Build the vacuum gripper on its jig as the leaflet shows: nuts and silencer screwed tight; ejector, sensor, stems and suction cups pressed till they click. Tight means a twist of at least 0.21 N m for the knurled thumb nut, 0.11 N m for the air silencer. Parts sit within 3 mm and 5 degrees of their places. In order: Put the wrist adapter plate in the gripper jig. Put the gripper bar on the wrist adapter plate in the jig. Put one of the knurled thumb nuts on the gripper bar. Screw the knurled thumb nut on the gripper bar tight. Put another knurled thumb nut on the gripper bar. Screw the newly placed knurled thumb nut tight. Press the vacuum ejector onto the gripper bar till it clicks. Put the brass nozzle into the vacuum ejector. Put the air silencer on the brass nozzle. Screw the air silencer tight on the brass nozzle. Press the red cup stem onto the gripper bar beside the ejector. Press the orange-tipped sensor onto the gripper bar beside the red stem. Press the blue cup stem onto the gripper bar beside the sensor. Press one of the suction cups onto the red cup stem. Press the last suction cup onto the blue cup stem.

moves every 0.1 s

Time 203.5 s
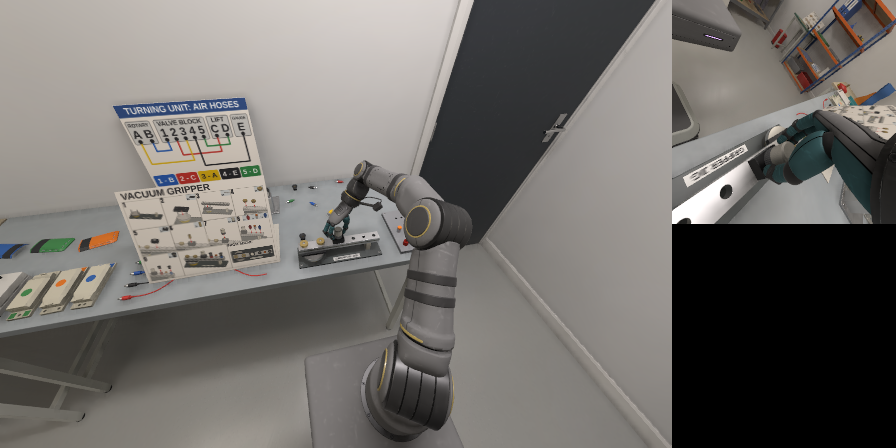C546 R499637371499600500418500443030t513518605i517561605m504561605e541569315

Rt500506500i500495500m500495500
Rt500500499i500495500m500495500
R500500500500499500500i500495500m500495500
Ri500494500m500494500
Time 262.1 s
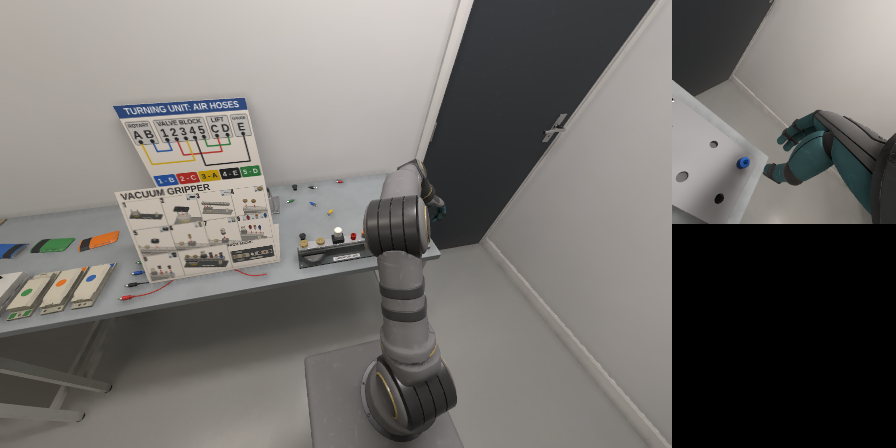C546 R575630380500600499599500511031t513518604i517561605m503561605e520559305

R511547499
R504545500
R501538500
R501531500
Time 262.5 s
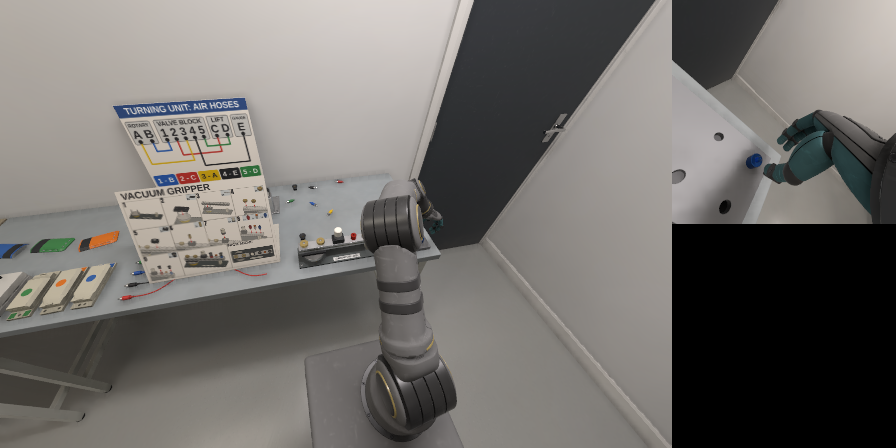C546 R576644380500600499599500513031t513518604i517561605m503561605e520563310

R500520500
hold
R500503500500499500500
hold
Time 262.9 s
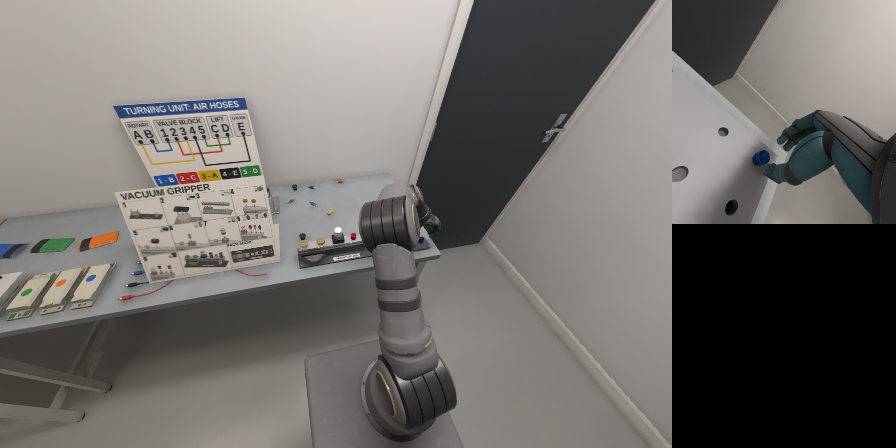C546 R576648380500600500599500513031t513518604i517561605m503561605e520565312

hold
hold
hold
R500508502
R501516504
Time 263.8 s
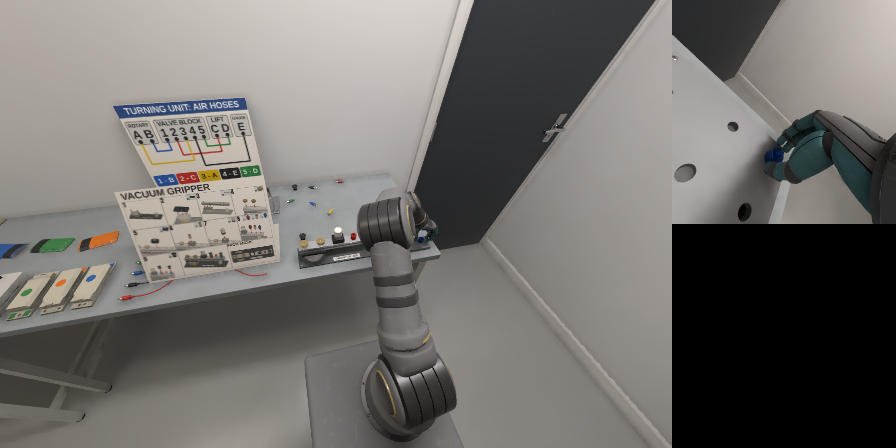C546 R577656381500600500599500514024t513521605i517559605m503558605e519568315

Rt500505500i500496501m500495500
Rt500504500i500496501m500495500
Rt500504500i500495500m500494500
Rt500504500i500493500m500494500
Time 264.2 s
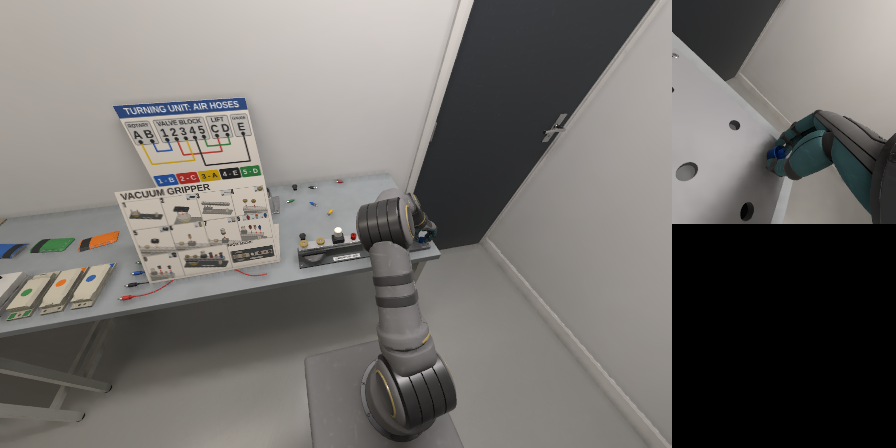C546 R576656381500600500599500514015t513525605i517554606m503552606e519569315

Rt499499500i500493500m500499500
Rt500506499i500496499m500498499
Rt501513496i500494497m500497498
Rt502516495i500494497m501496498
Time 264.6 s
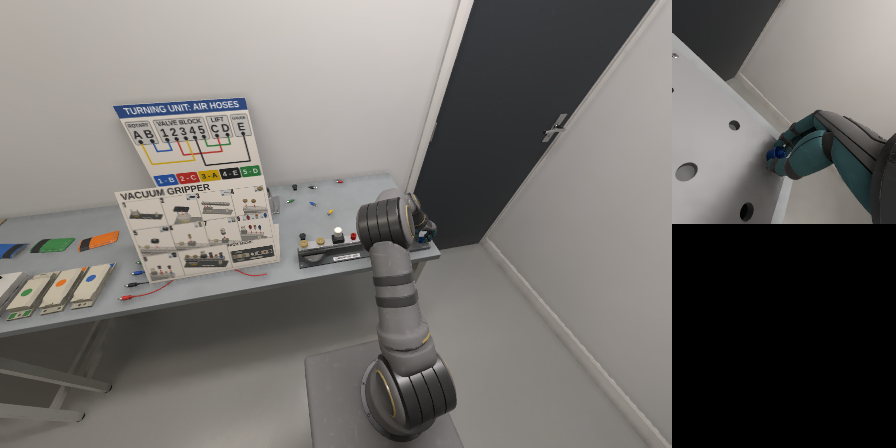C546 R576656381500600500599500514013t513526605i518553606m503551605e519569315

Rt501512496m501497498
Rt501510497
R501493500m500496498
R501481500t501511497
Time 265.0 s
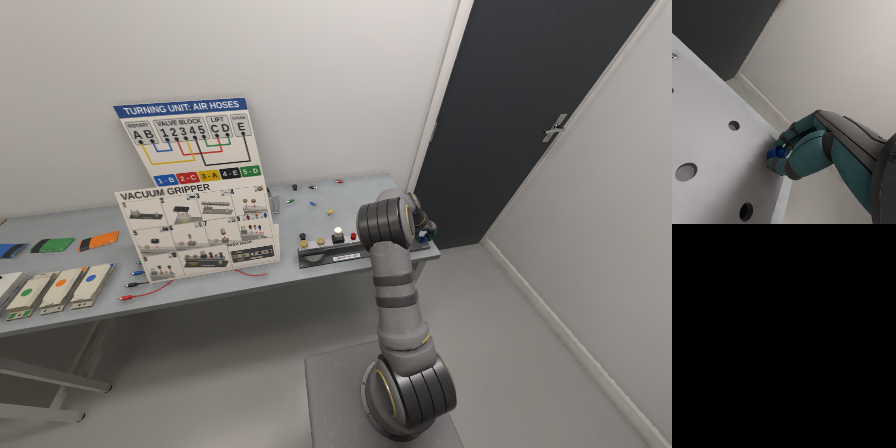C546 R577655381500600500599500514013t513526604i518553605m504551605e519569315

R500467500
R500454500
R500445500500501500500t501512496i499492497
R500438500
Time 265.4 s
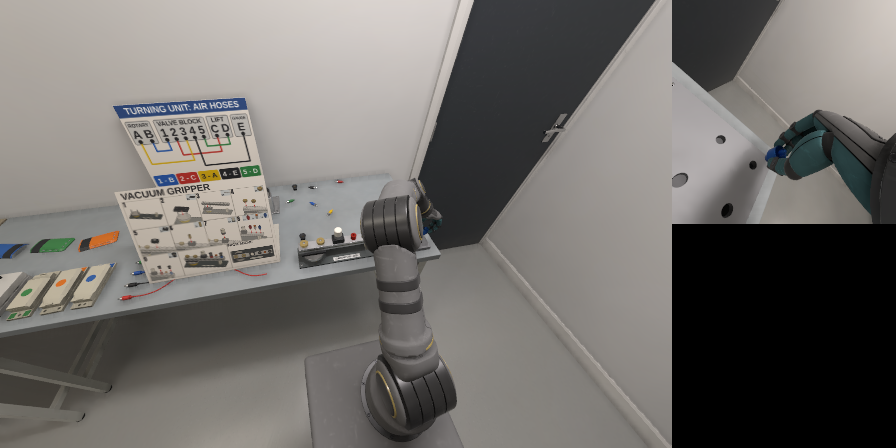C546 R577641381500600501599500513013t513526604i518553605m503551605e520563310

R494438500500502500500
R482443499499504500500t502514495i500491497m500495498
R465457498499508500500i500490497
R449474497499511500500
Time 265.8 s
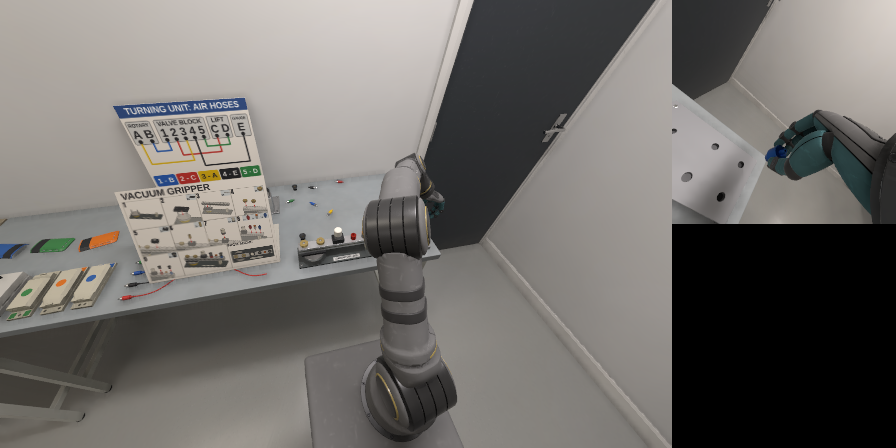C546 R570623381500600500600500508012t513527604i518553605m503551605e520558304

R439488496500513500500i499490497
R434497496500514500500
R432500496500515500500
R431501496499515500500
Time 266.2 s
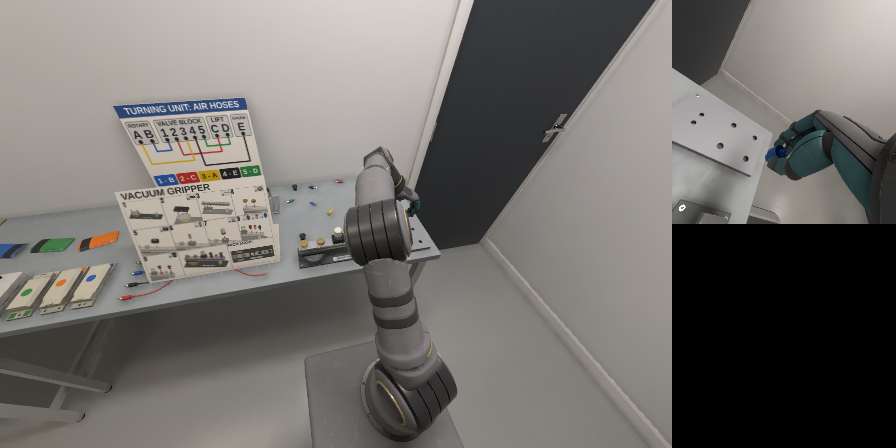C546 R549621379500600501600500492012t513527604i518553605m503551605e513558302

R436507496499514501500
R446518496499512501500
R461529497499509501500
R477537498
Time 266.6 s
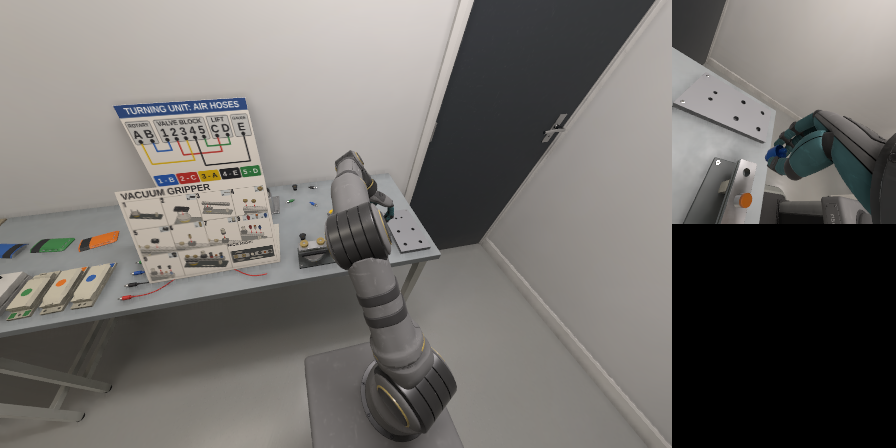C546 R532627378500600500598500480012t513527604i518553605m503551605e506562304

R490538499
R498534500
R500525500500500500500
R501514500
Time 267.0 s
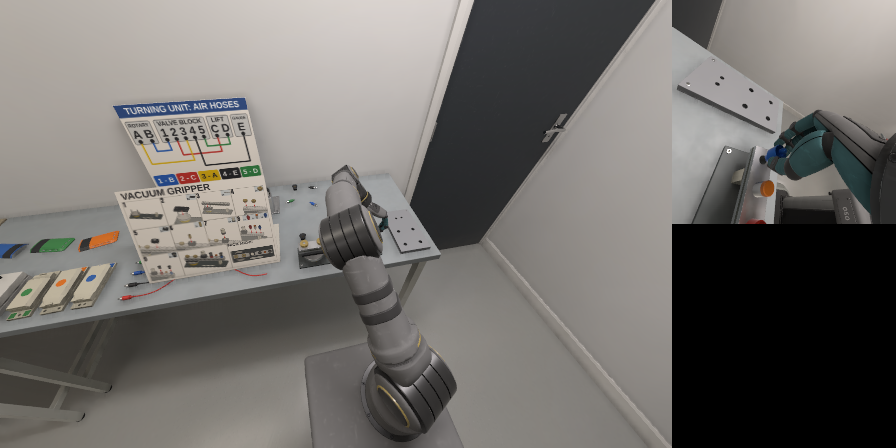C546 R530638378500600499598500479012t513527604i518553605m503551605e504566306

R501506500
hold
hold
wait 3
R500501500499500498500
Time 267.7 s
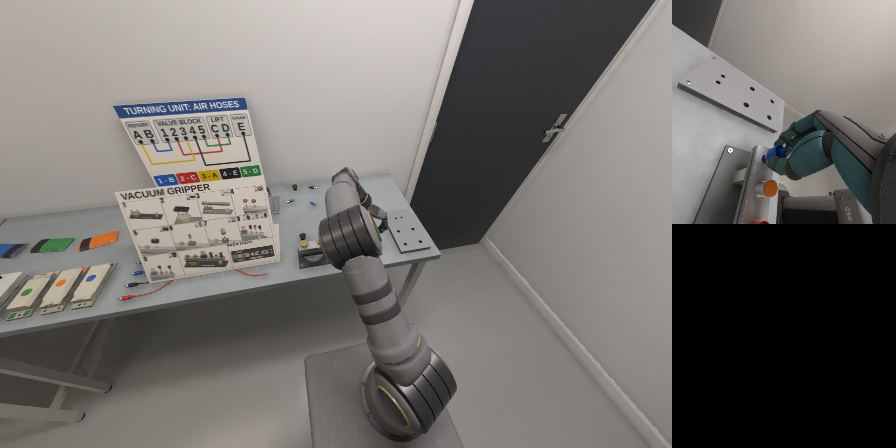C546 R531639378500600500598500479012t513527604i518553605m503551605e503567307

R500503500498500497500
R500504500
R500504501
R500503500
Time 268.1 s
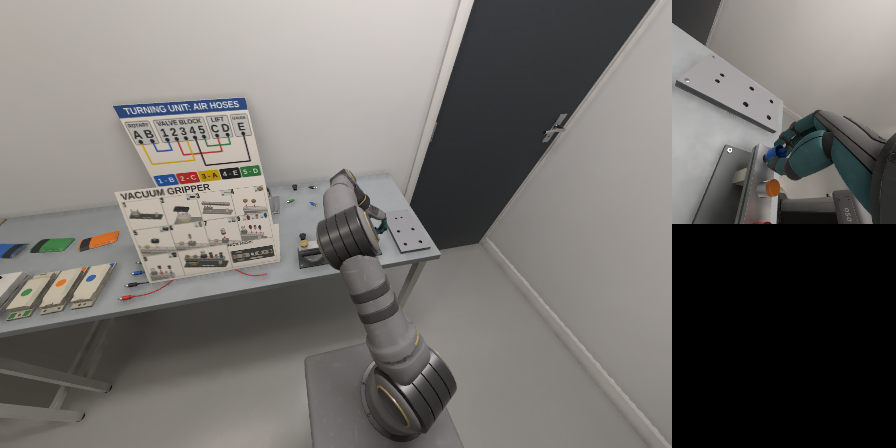C546 R530640378503600498598497479012t513527604i518553605m503551605e503568308

R500503500
R500502500
R501502500
R501502501
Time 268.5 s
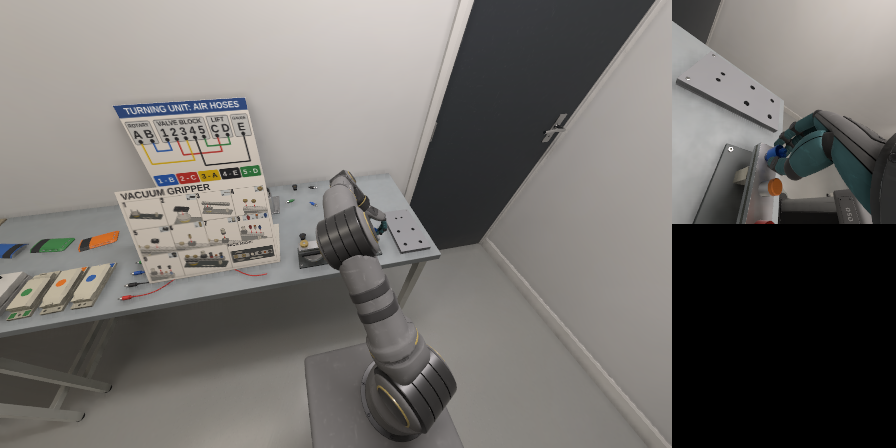C546 R530641378503600498598497479012t513527604i518553605m503551605e502568308

R501502500
hold
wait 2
R501501501
R501503501
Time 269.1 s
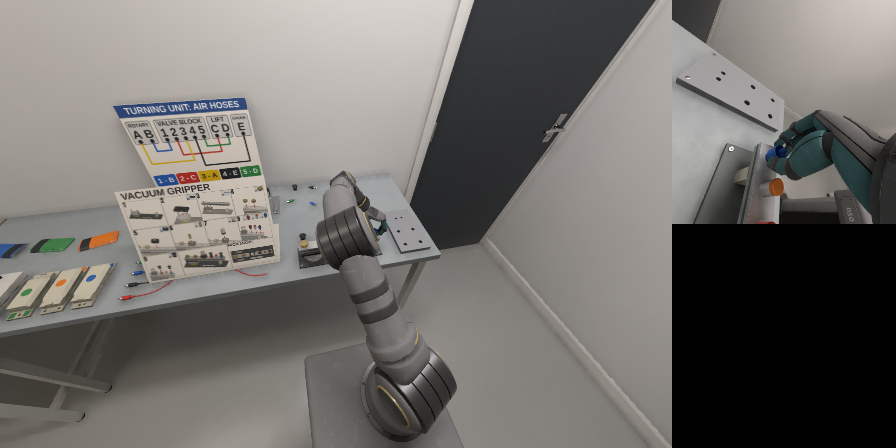C546 R530641378503600498598497479012t513527604i518553605m503551605e502569308

R500504500
R500504500
R500504500t502513496i499489496m501496499
R501505500
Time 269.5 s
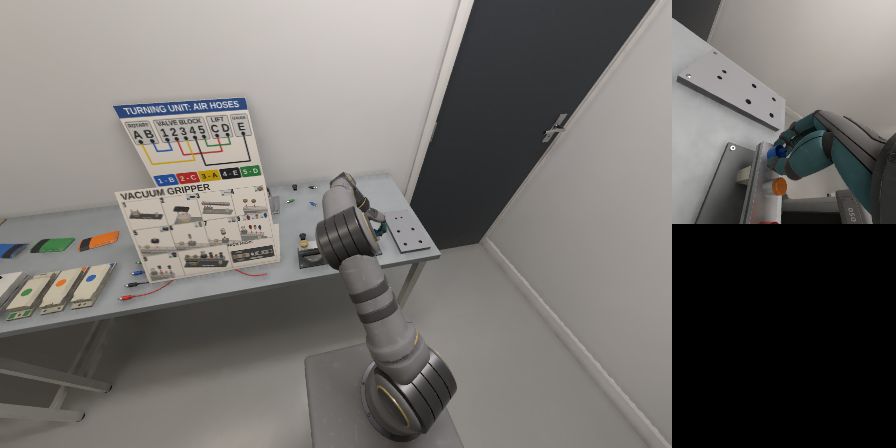C546 R530643378503600498598497479012t513527604i518553605m503551605e502569308

R501505500
R501505500
hold
hold
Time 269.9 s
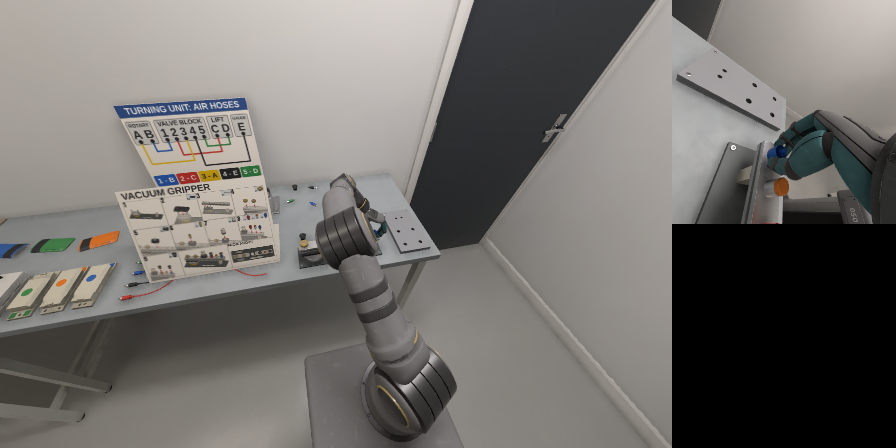C546 R531644378503600498598497479012t513527604i518553605m504551605e502569309

hold
R500500501
R500497501
R500496501
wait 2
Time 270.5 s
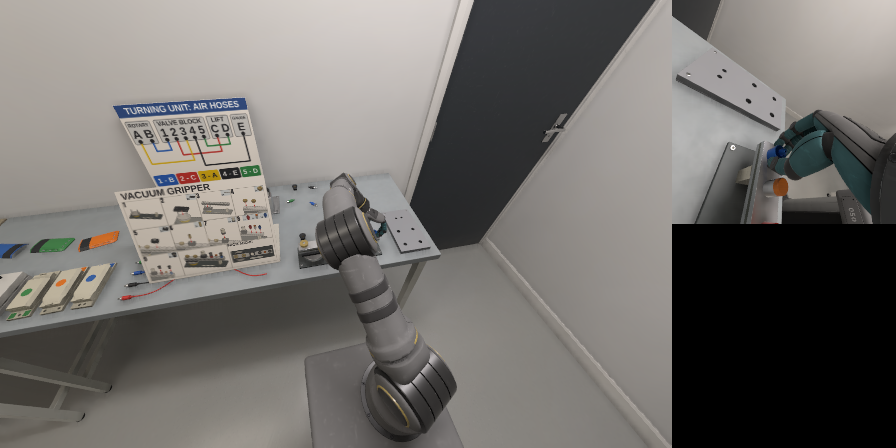C546 R530643378503600498598497479013t513527604i518553605m503552606e502569308

hold
R500499500t501507498i499494498m500498499
Rt500499500i500499500m500499500
Ri500501500m500501500
Rt500498500i500501500m500502500
R500500501t500498500i500502500m500502500
Rt500497500i500502500m500503500
Rt500495500i500506499m500508499
R501500500t500495500i500504500m500507499
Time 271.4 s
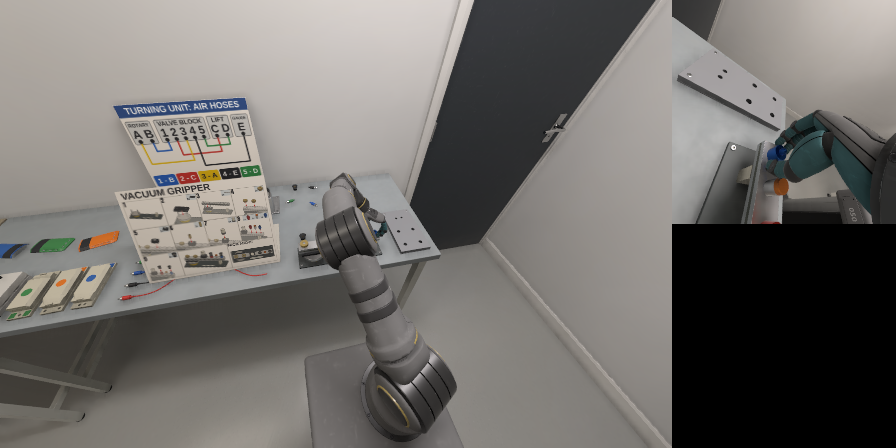C546 R530643378503600498598497479022t513522604i518558605m503557606e502569309

Rm500504500
hold
R501493500
R500480500500498500500m500499500
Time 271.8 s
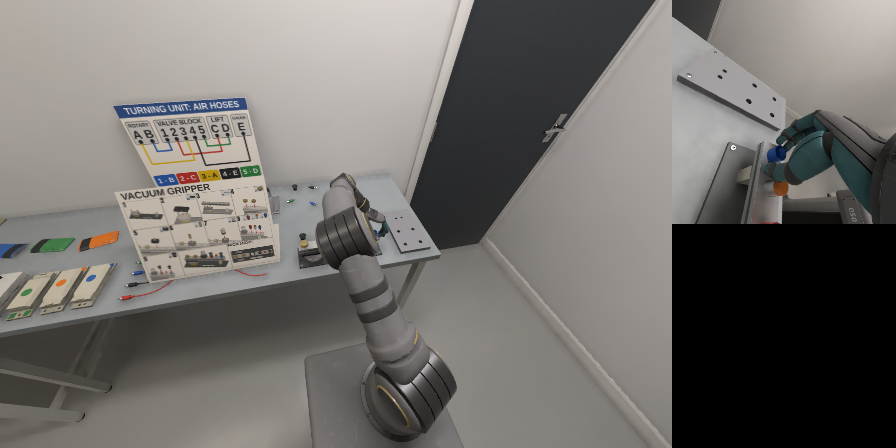C546 R530643378503600498598497479029t513519604i518560606m503561606e502569308

R500468500500495500500t500496501i500503500m500503500
R500460499500490500500
R501463497500485500500t500497500
R502472496500480500500
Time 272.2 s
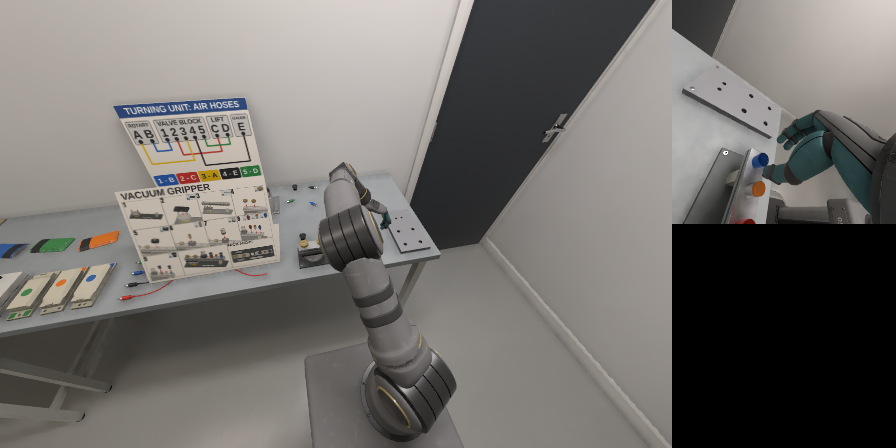C546 R530632378503600498599497488035t513516605i518563606m503564606e504564304

R501483495500477500500
R501490495500476500500
R501493495500475500500
R501494495500475500500
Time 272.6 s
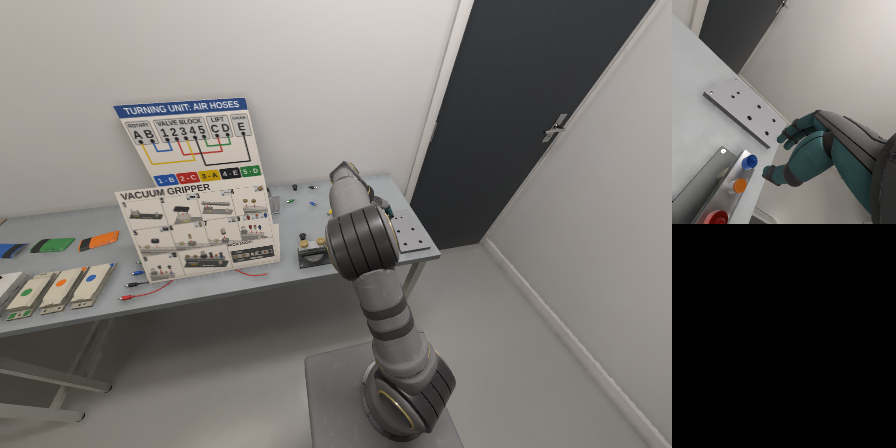C546 R531627376503600499599497514036t513515605i518563606m503564606e507556296

R501495494500475500500
R501497494500475500500
R501497494500475500500
R501498495500475501500
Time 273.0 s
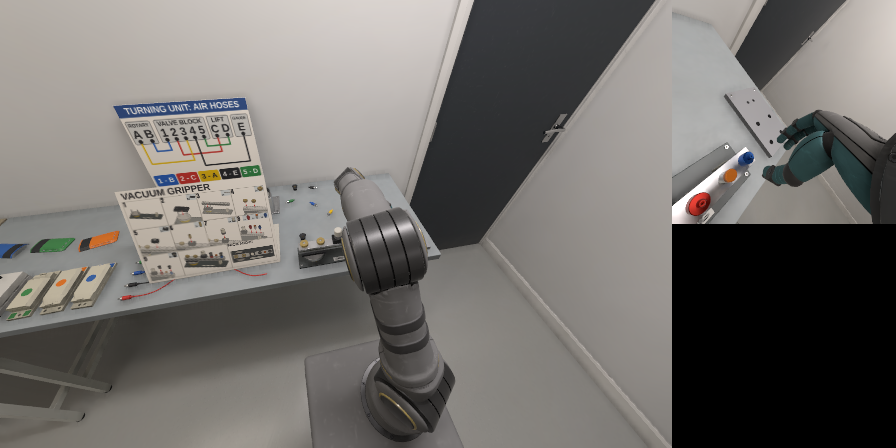C546 R531626374503600500591497541036t513515605i518563606m503564606e512551288

R501498495500475501500
R501499495500476501500
R501499495500475500500
R501499495500475500500
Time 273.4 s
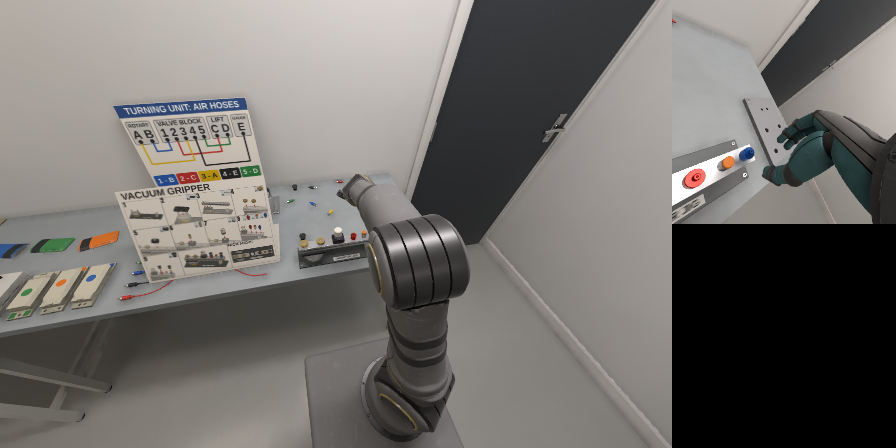C546 R531625373502600501576498565036t513515605i518563606m503564606e519547282

R501499495500475500500
R502499495500475500500
R502499495499476500500
R501500495499476500500
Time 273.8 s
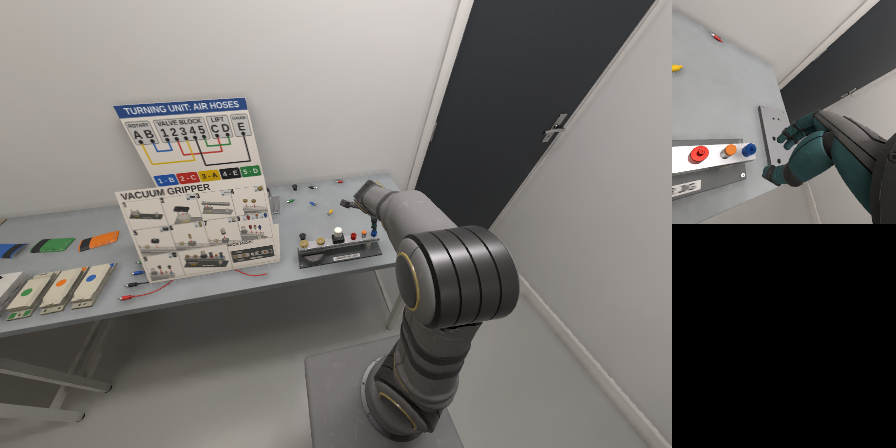C546 R531625371502600502555497583036t513515605i518563606m503564606e526545276

R501500495499476501500
R501500495500475501500
R501500495500475501500
R501500495500475500500
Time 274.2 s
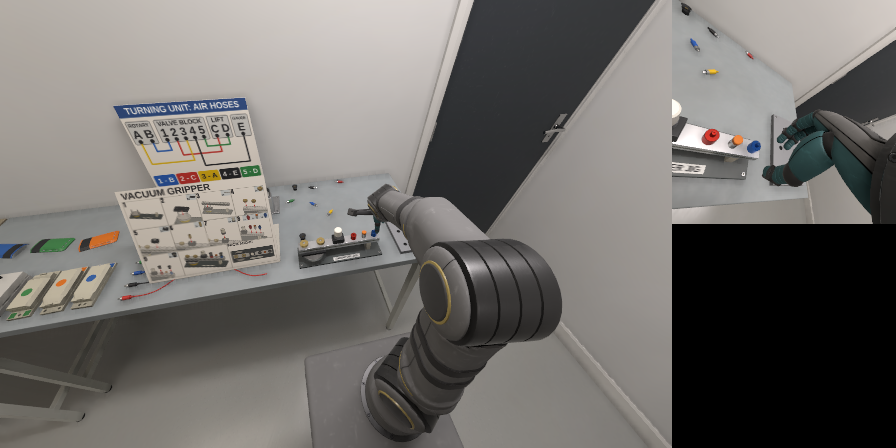C546 R531625369501600501530498595036t513515605i518563606m503564606e531545272

R502499495500475500500
R501500495500475500500
R502499495500475500500
R501500495500475500500
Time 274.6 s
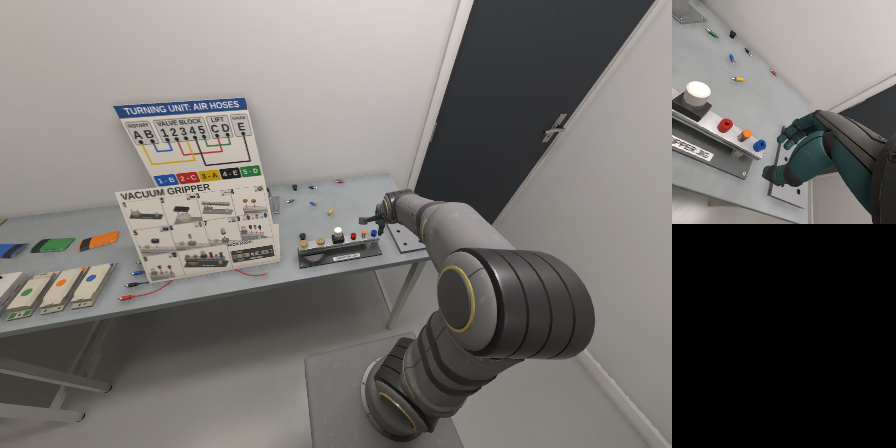C546 R532625367501600502503498600036t513515605i518563606m503564606e534545270

R501500495500475500500
R501500495500474500500
R501500495500474500500
R501499495499474500500e527505502
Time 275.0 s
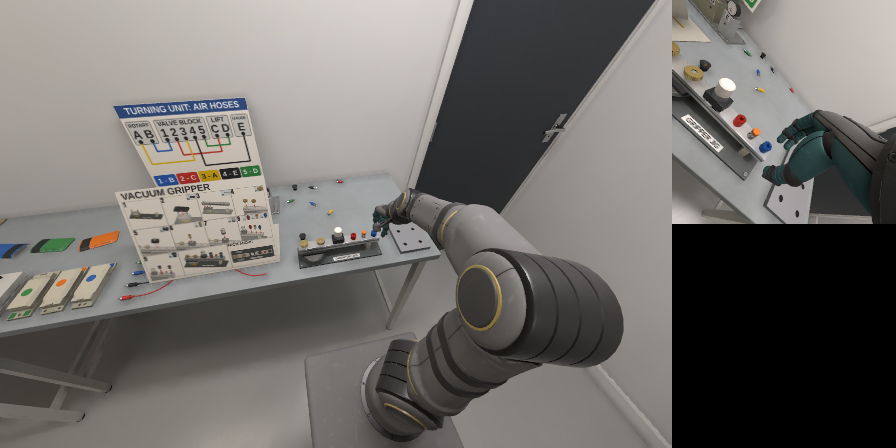C546 R532625366500600502475498597036t513515605i518563606m503564606e540545269

R501500495499475500500e531507503
R501500495499475500500e534509504
R501501495500475500500e534511505
R501501495500475500500
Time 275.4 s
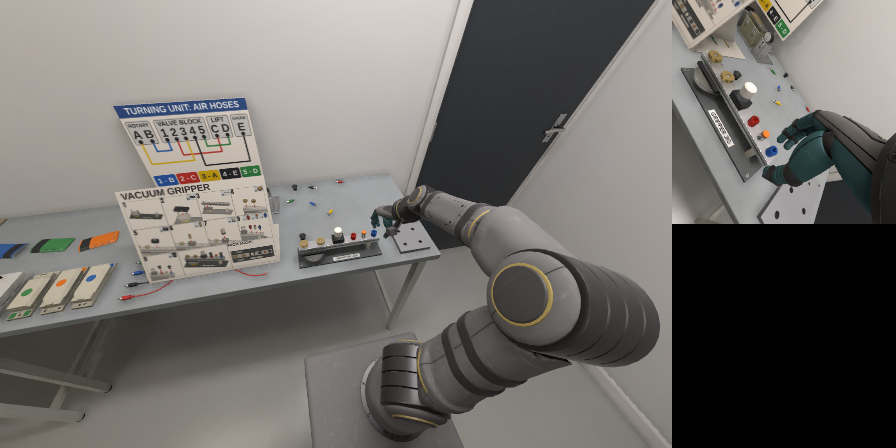C546 R532625364500600501449499586036t513515605i518563606m503564606e550548270

R501500495500475500500
R501500495499475500500
R501500495499475500500
R501500496499475500500
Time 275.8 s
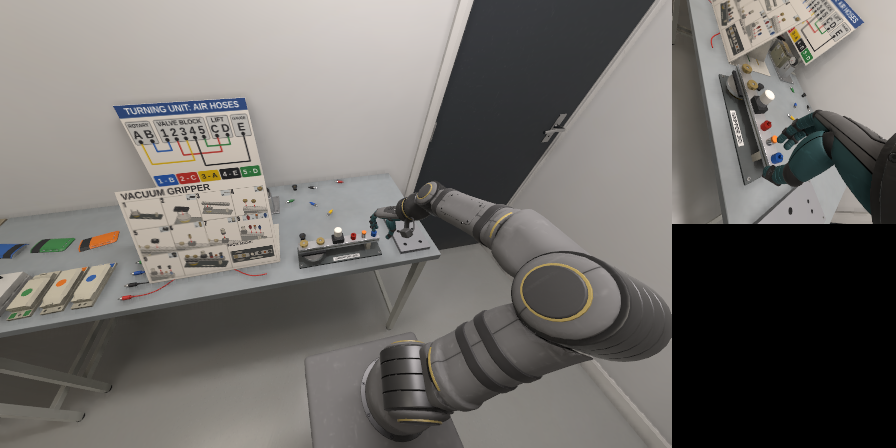C546 R532625362500600501427499568036t513515605i518563606m503564606e560552273

R501500495500475500500
R501500496500475500500
R501500495500475500500
R501500496499476500500
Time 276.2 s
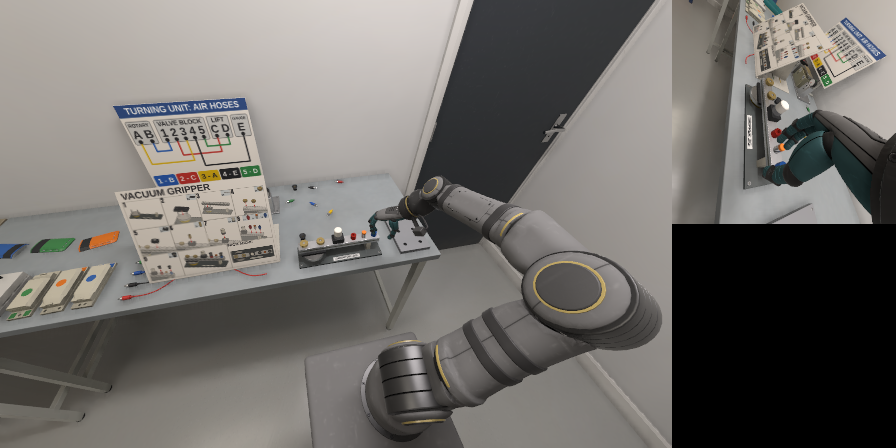C546 R532625360499600501411499545036t513515605i518563606m503564606e567557276

R501500495499476500500
R500500495499475500500
R500500495500475500500
R500500495500475500500
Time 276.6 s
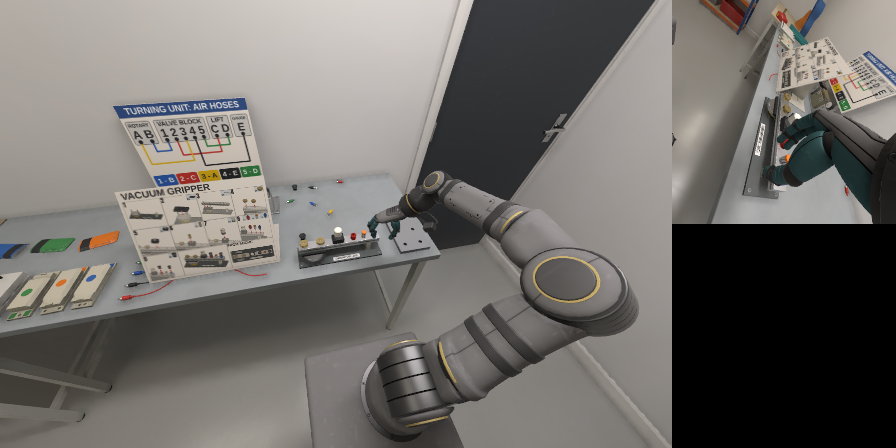C546 R532625358499600500402499518036t513515605i518563606m503564606e571562281

R501500495500475500500
R501500495499475499500
R501500495500475499500
R500500495500475499500e500509517
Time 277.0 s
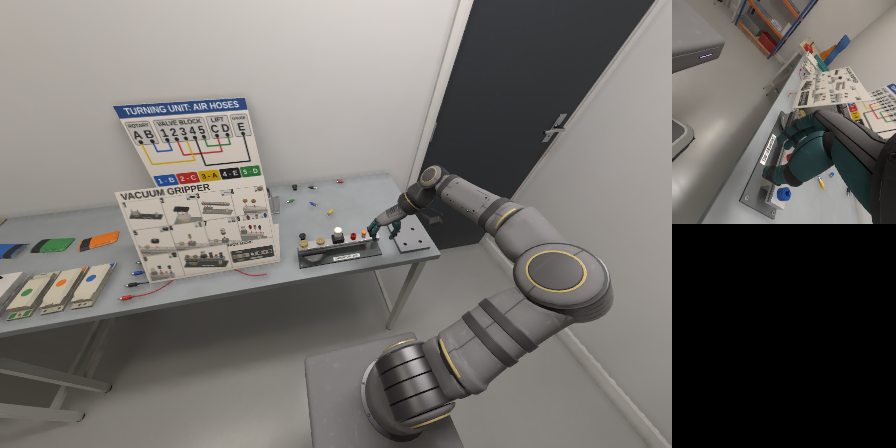C546 R533625357499600500401499490036t513515605i518563606m503564606e574566287

R500500495500475500500e499508517
R500500495499475500500
R500499496499476500500
R501500495499476500500
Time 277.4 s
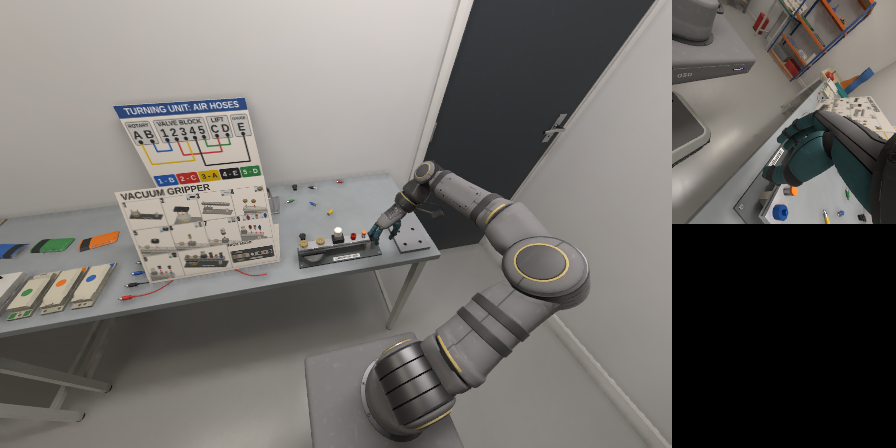C546 R533625355499600500407499463036t513515605i518563606m503564606e573569292

R501500495500476499500
R501500495500475499500
R500499496500479500500
R500500498500487500500
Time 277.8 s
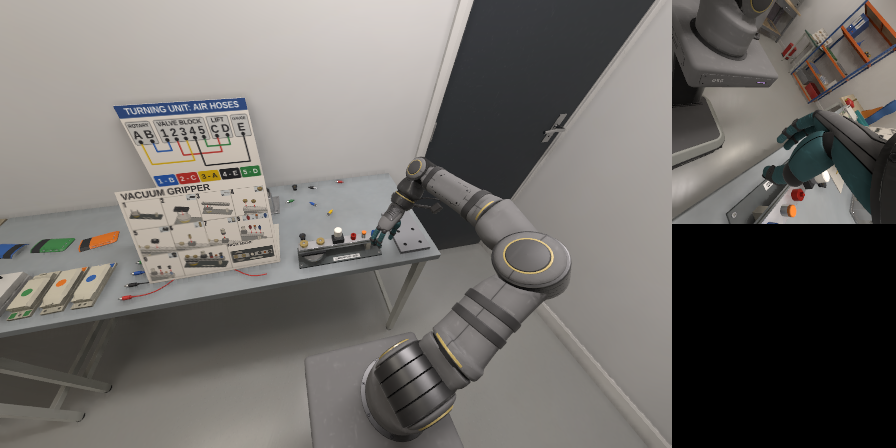C546 R533625353500600500421500439036t513515605i518563606m503564606e573572297

R500500499500494500500
hold
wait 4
R499500500
hold
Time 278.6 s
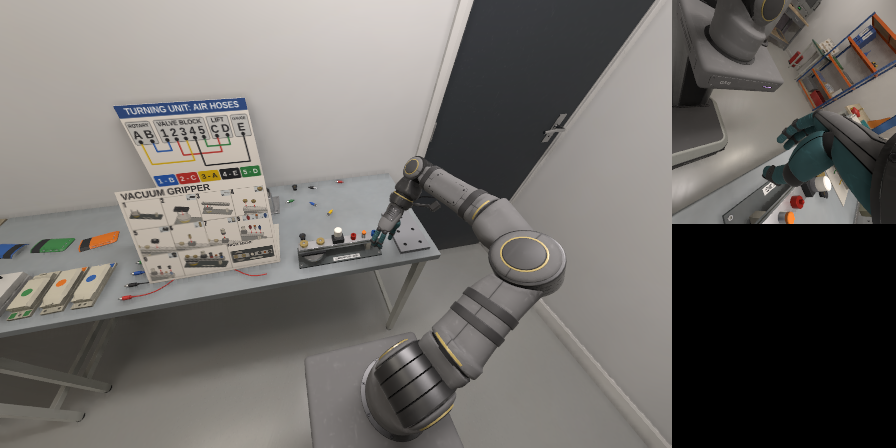C546 R533625353500600500424500435036t513515605i518563606m503564606e572572298

hold
hold
hold
R500499499500492500500
R500499498500486500500
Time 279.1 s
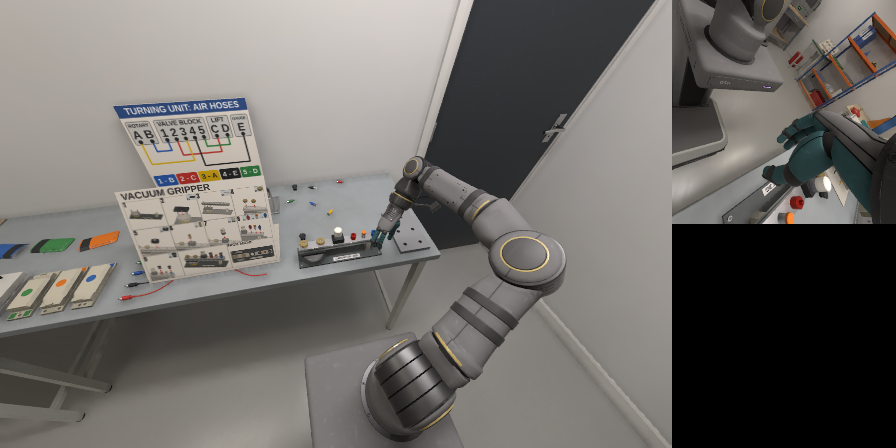C546 R533625353500600500425500434036t513515605i518563606m503564606e572572298

R500500498500486500500
R500500499500491500500
R500500499
hold
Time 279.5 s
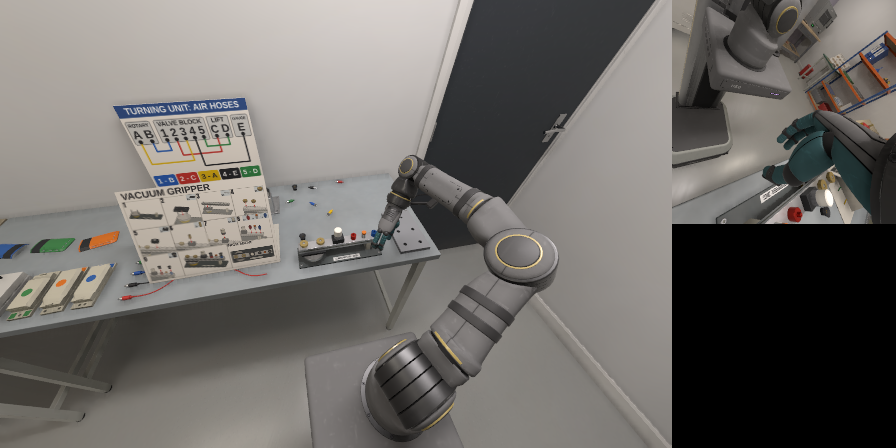C546 R533625352500600500434500425036t513515605i518563606m503564606e572573300

hold
hold
B502502500
B506508500
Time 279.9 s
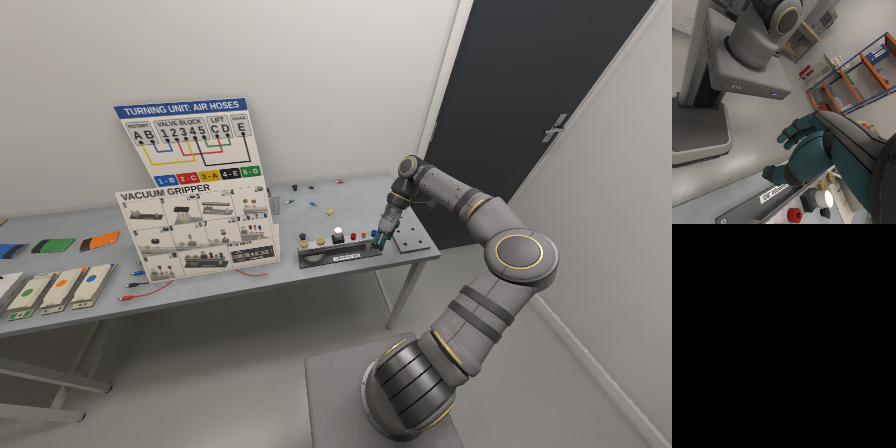C546 R533625352499600500434500425036t513515605i518563606m503564606e572573300

B513517499
B521527499
B528536498
B534542498
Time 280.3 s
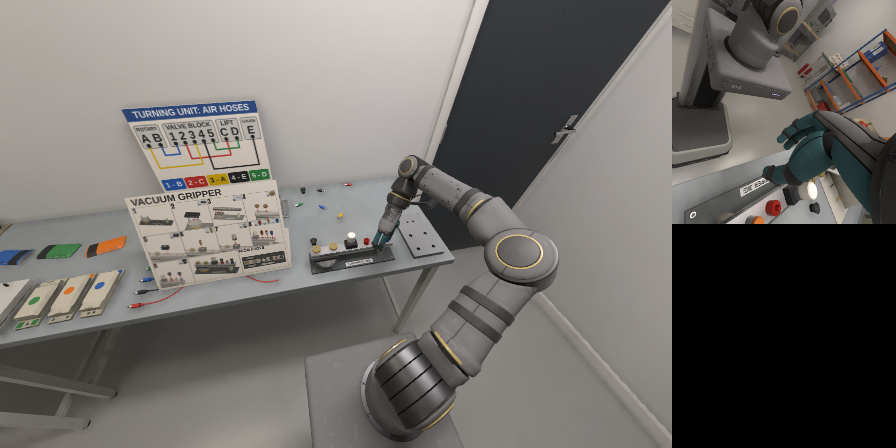C546 R533625352499600500434500425036t513515605i518563606m503564606e574573299

B538548498
B541552498
B543554497
B544554497
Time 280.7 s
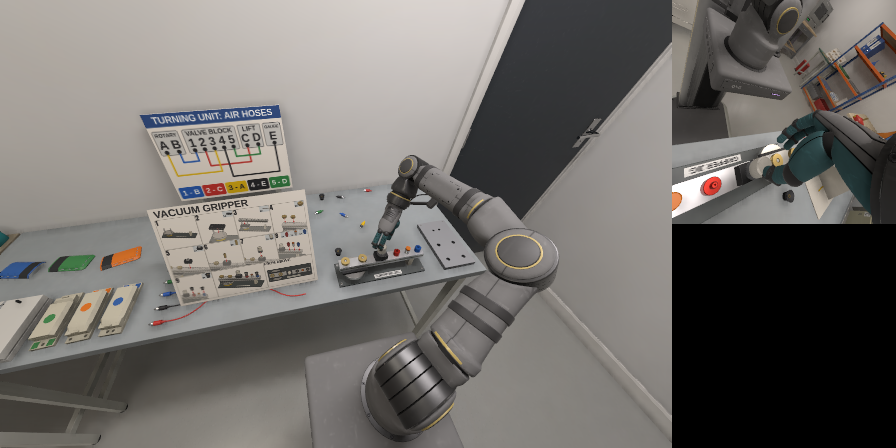C546 R533625352500600500434500425036t513515605i518563606m503564606e575573298

B542553497
B539550498
B536545498
B531538498
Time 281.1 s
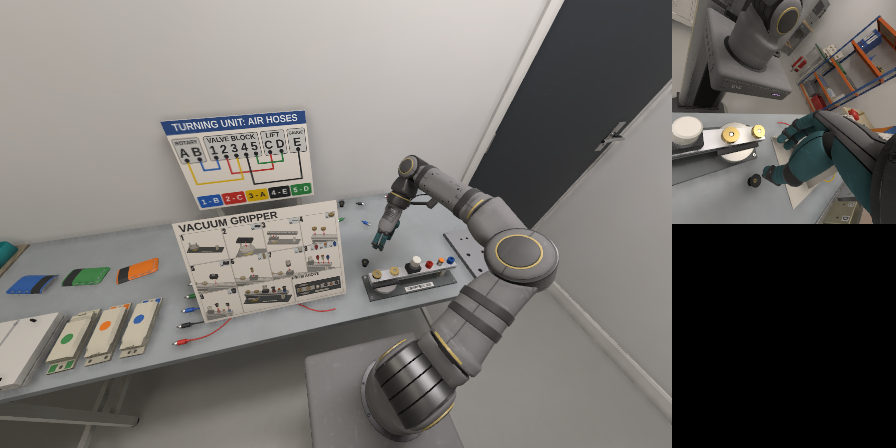C546 R533625352500600500434500425036t513515605i518563606m503564606e575573298

B525531498
B517522499
B510513500
R502499499500500500500
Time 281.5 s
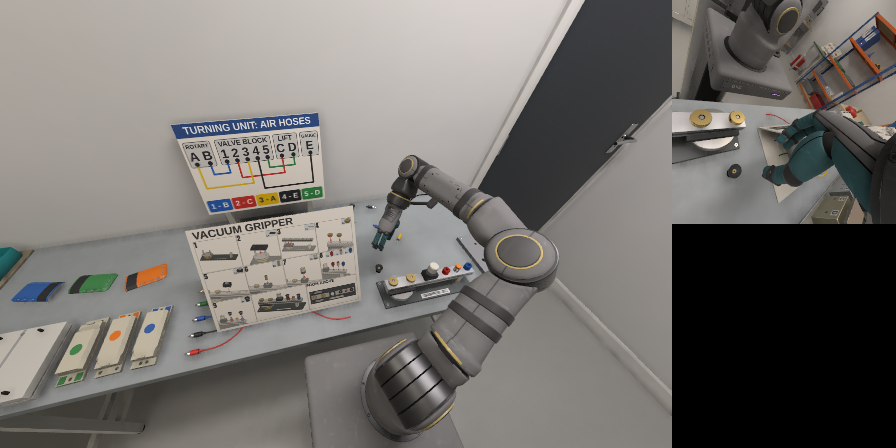C546 R533625352500600500434500425036t513515605i518563606m503564606e573573299

hold
hold
hold
hold
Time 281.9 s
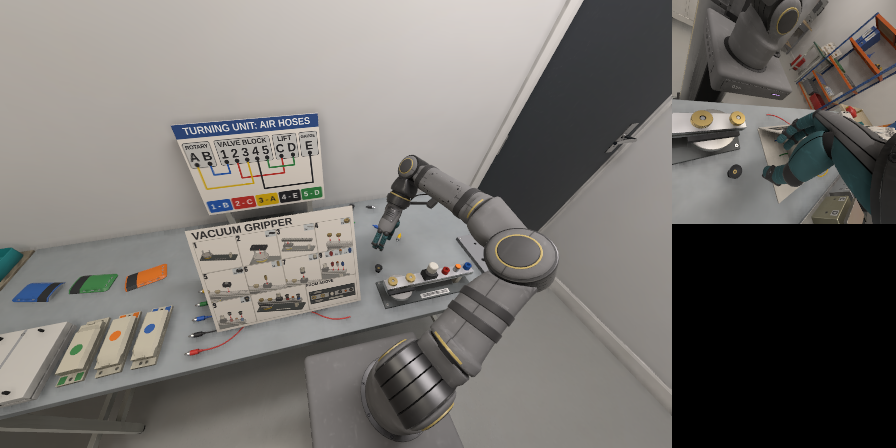C546 R533625352500600500434500425036t513515605i518563606m503564606e572573300

R500513500
R501526500
R501541499
R501549500
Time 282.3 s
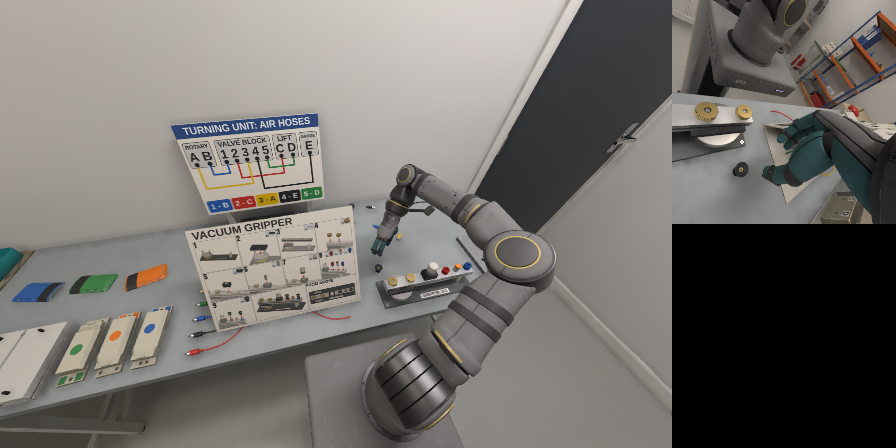C546 R533634352500600500434500425036t513515605i518563606m503564606e573576300

R501550499
R501548499
R501541499
R501533499
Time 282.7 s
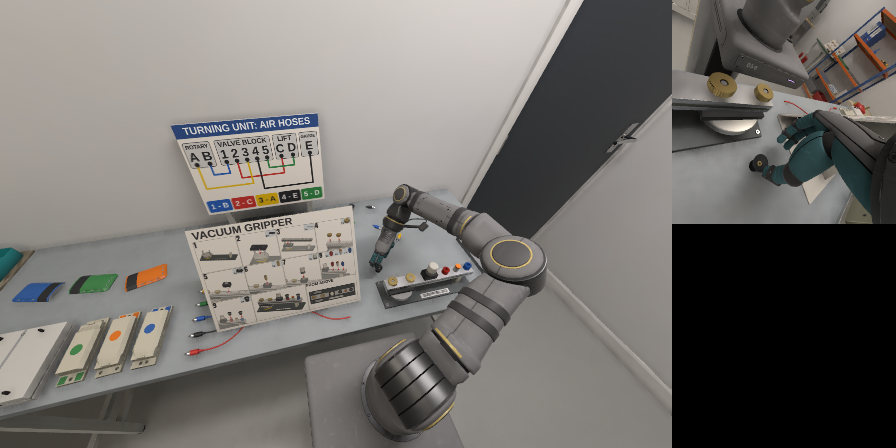C546 R534649351500600499434500425036t513515605i518563606m503564606e575582303

R501521500
hold
hold
hold
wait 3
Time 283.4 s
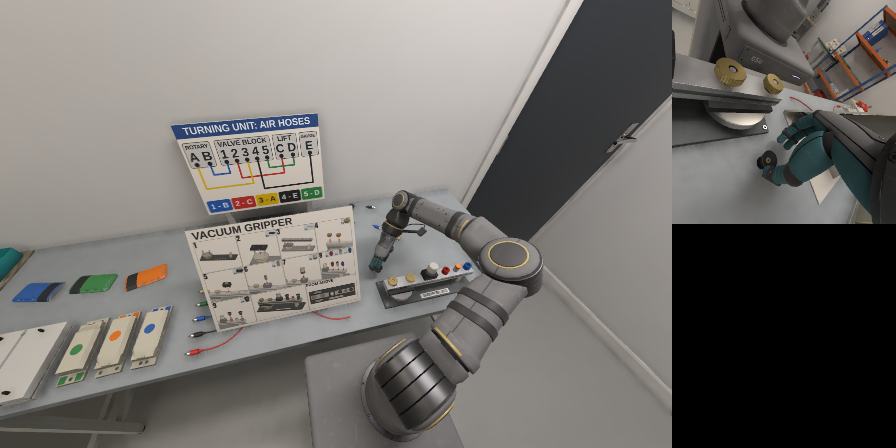C546 R534653351500600500434500425036t513515605i518563606m503564606e576584304

R499508501
R498516501
R498521501e498507507
R498521500t500504500i500496500m500496500
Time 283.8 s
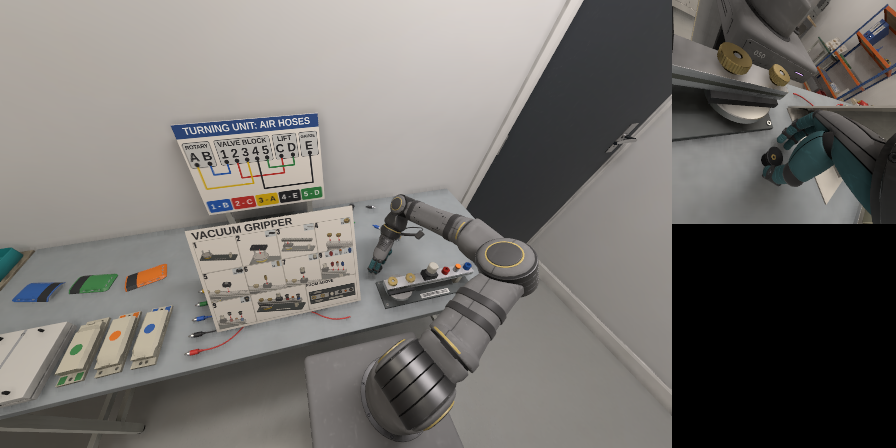C546 R533658352500600500434500425036t513515605i518563606m503564606e576586305

R499515500t500506500i500494500m500494500
R500509500i500494500m500494500
Rt500505500i500494500m500494500
Rt500504500i500494500m500494500
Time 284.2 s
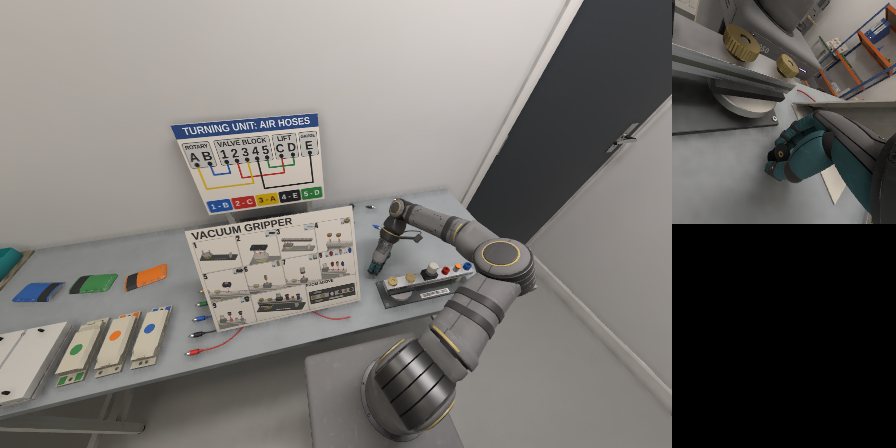C546 R533661352500600500434500425021t513522605i518556606m503556606e576587306

Rt500504500i500494500m500494500
Rt500504500i500493500m500494500
Rt500504500i500493500m500494500
Rt499500500i499498500m500494500
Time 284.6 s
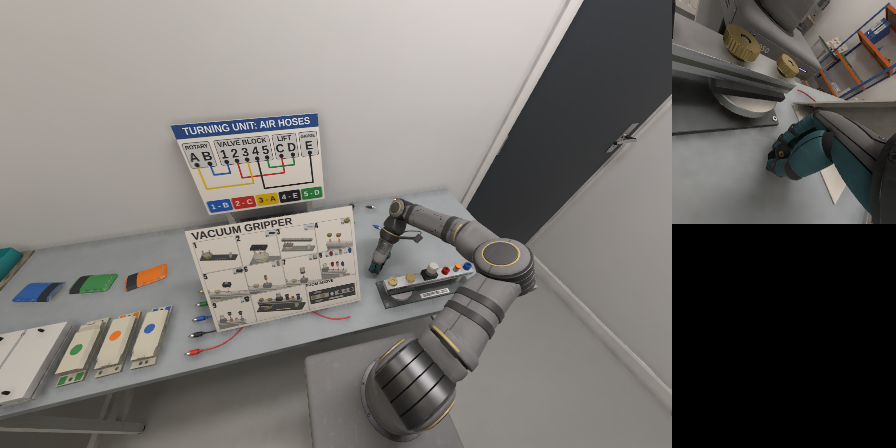C546 R533661352500600500434500425012t513524605i518550607m503549606e576587306

Ri499499499m500494499
Rt500506499i499494498m500498499
Rt501512497i500491497m500499498
Rt501514496m500499498
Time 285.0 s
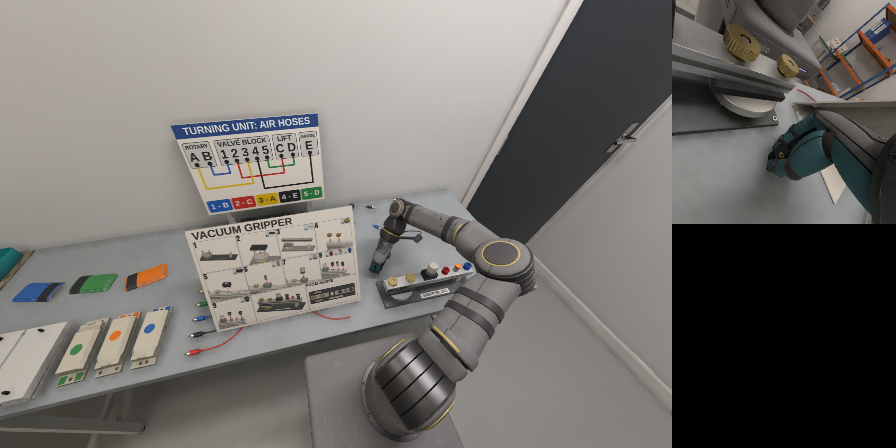C546 R533661352500600500434500425010t513525605i518548606m503548605e576587306

R500493500m501497498
R500480500
R500465500500501500500i499492497
R499451500500502500500
